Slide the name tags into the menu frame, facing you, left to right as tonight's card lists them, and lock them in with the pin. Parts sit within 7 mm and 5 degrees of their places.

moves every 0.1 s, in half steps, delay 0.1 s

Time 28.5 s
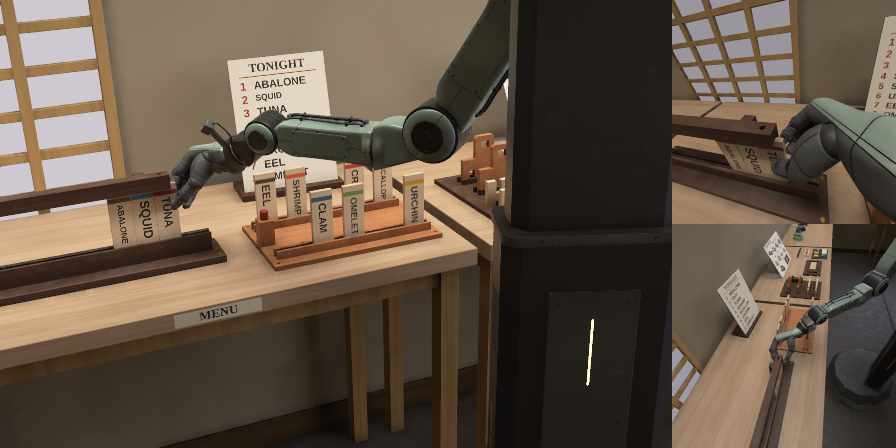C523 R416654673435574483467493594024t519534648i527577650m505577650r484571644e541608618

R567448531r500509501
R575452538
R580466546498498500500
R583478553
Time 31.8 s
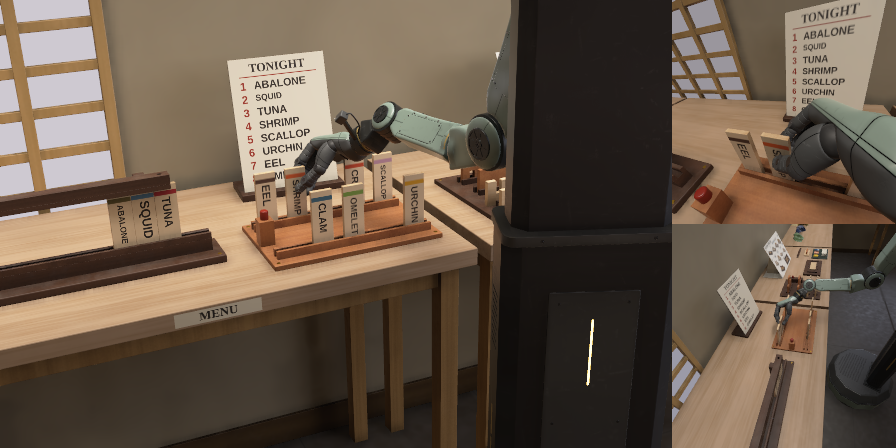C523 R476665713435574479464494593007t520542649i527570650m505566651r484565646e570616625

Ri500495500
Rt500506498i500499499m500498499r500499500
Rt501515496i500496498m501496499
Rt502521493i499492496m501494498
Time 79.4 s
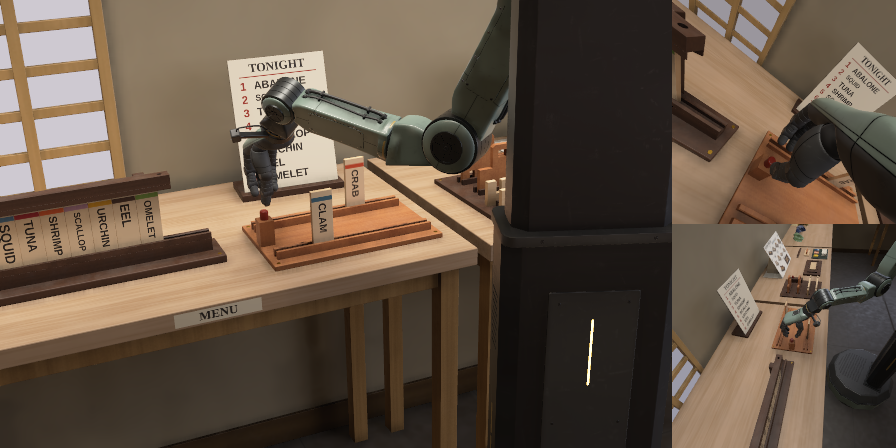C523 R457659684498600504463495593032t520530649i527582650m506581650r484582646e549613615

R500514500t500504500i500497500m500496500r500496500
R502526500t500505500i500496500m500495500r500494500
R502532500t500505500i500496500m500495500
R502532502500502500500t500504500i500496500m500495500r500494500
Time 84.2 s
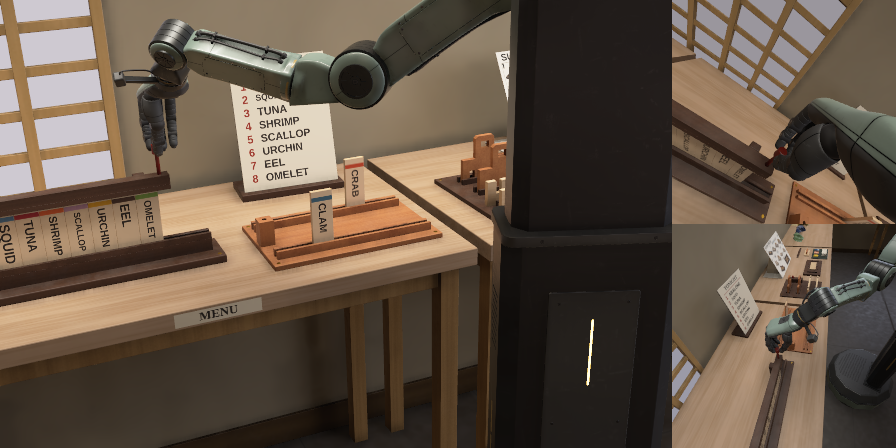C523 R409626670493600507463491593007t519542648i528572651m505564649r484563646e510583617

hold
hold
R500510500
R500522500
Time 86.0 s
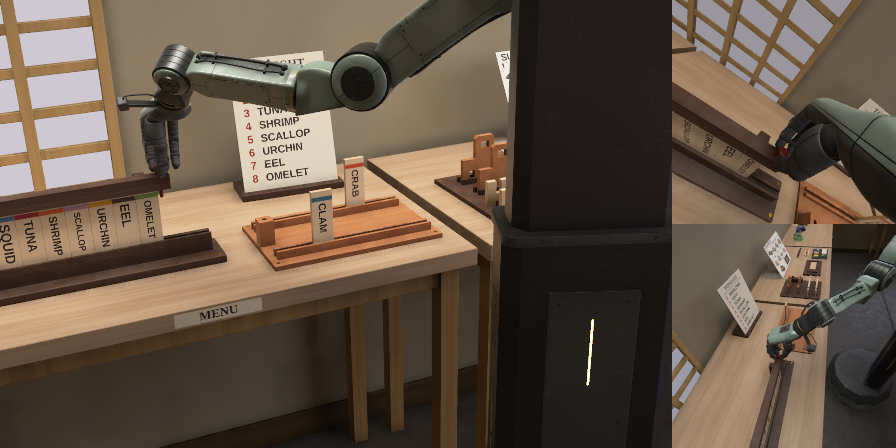C523 R409637670493600507464491593009t519541649i528573651m505565649r484564646e511584616

Rm500502500r500502500
Rt500495500i500505500m500507501r500505500
R500498500t500491500i500508499m500512500r500509499
R500480500t500489500i499510499m501514500r501510499
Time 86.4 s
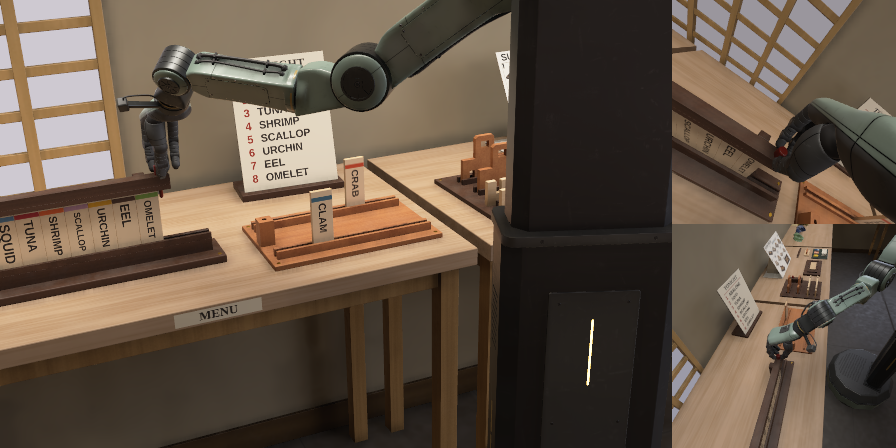C523 R409637670493600507464491593013t519539649i528575651m505567649r484567646e511584616

R502458500500500502500t500490500i499509500m500517501r500514500
R514448499497500506500t500490500i500509500m500513501r500512500
R526450496493500513500t500490500i500510500m500511501r500513500
R538460495491498519500t501490500i500510500m500509500r500514500
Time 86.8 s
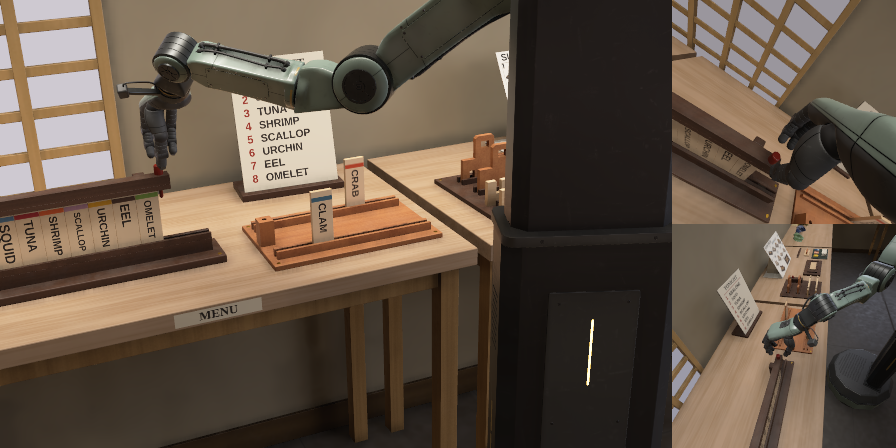C523 R410630670491599506464491593043t519526649i527587650m505587650r484583645e512586616

R544468496490498521500t501494500i500505500
R548472496486498523500m500503500
R552468494484498527500
R550472492486498525500
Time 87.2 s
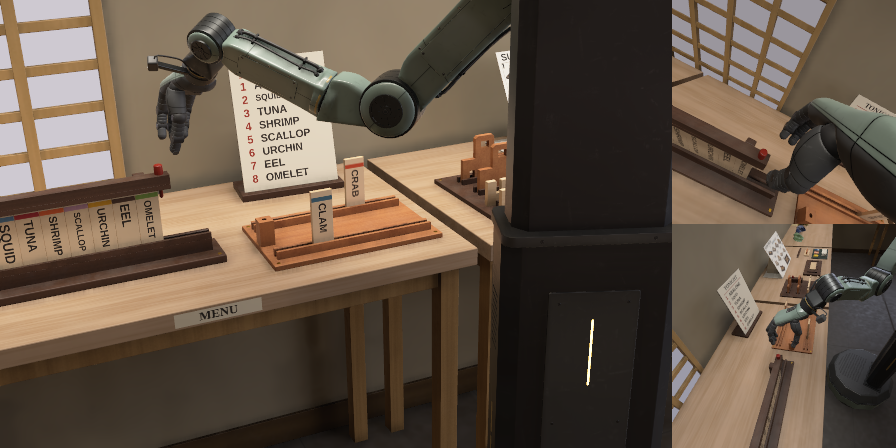C523 R417622668477597500464492593060t520517649i527596650m505596650r484596645e524597616

R544476492490498521500
R530484496491498515500
R512492499
hold
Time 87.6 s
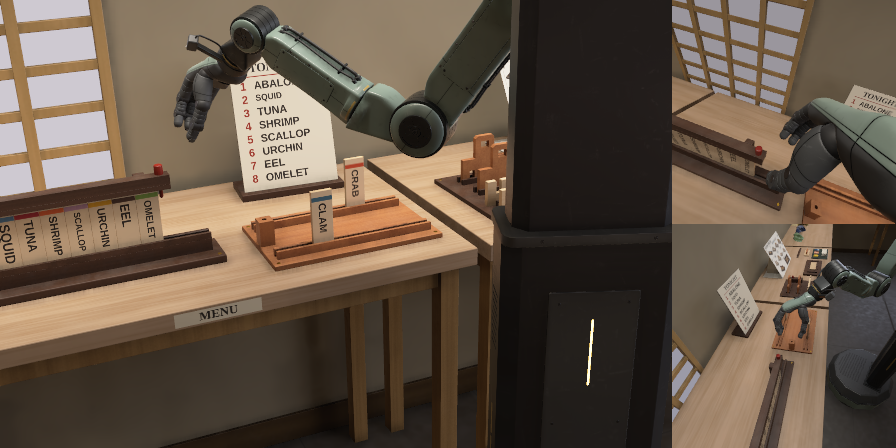C523 R426616666460591491464494593061t520516649i527596650m505596650r484596645e536605616

R498500500500500500500
hold
hold
hold
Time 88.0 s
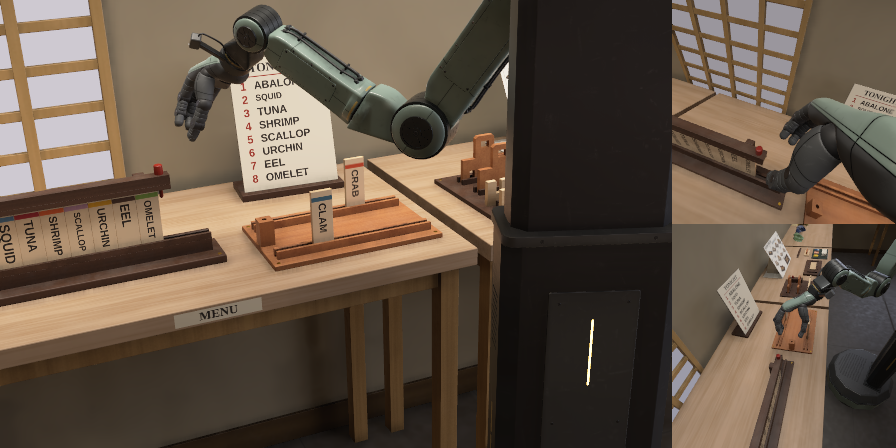C523 R427616666459591489463495593061t520516649i527596650m505596650r484596645e536606616

hold
hold
hold
hold
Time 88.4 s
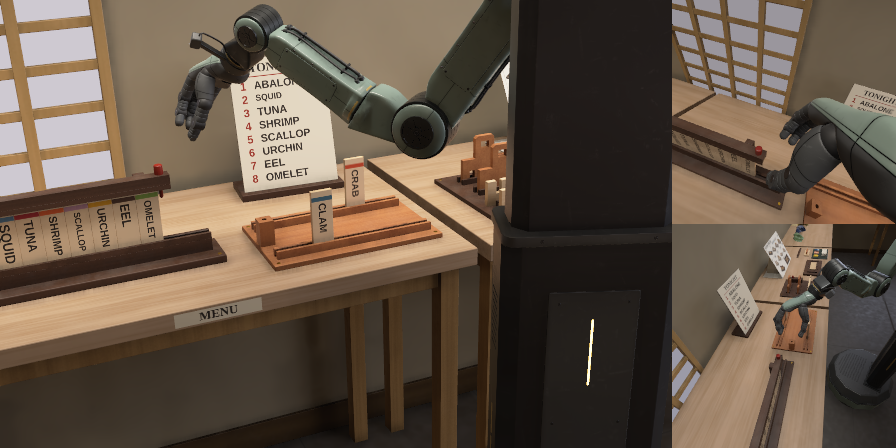C523 R427616666459591489464495593061t520516649i527596650m505596650r484596645e536606616

hold
hold
hold
hold
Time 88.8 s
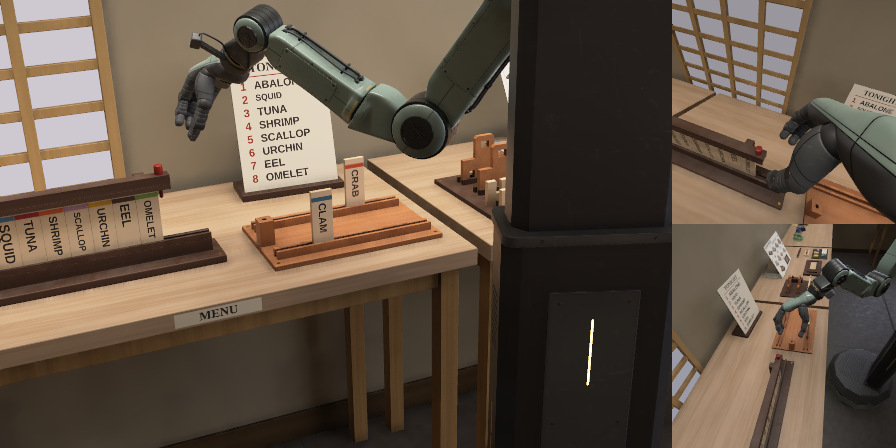C523 R427616666459591489464495593061t520516649i527596650m505596650r484596645e536606616

hold
hold
hold
hold
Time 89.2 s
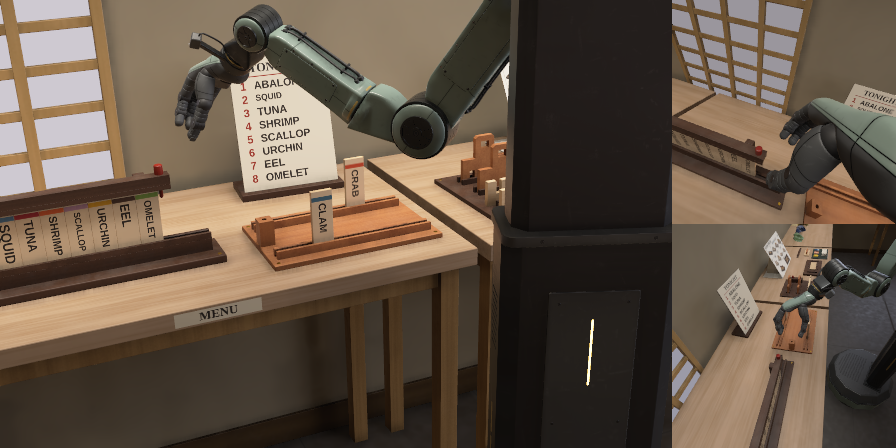C523 R427616666459591489463495593061t520516649i527596650m505596650r484596645e536606616

done
